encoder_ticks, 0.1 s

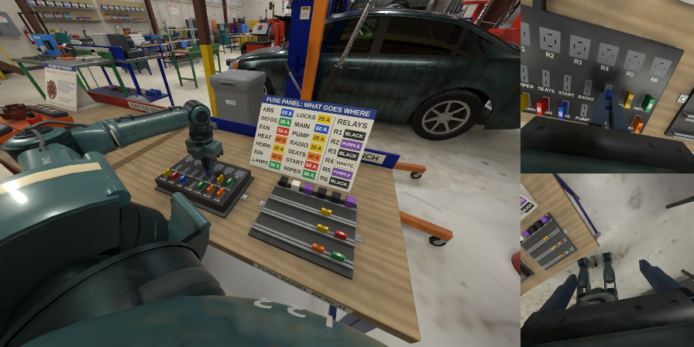R joints 153 35 -120 86 -42 105 -136, 393 -200 440, 0 0 -100, 0 -100 0, 110. L joints 119 99 -121 104 85 -90 25, 327 525 87, -1 0 -100, 31 -95 -1, 8. Torso joints 348. Base. Head 43 40. Camera 92 58 486, 56 52 -64, 68 -73 0
3790,2441,684,3028,1571,3244,505,110,3406,3173,674,3233,3017,1026,2330,8,348,0,0,2048,2538,2503

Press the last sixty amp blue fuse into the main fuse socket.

3789,2441,684,3028,1572,3244,505,110,3404,3173,672,3232,3016,1031,2327,0,348,0,0,2048,2536,2502
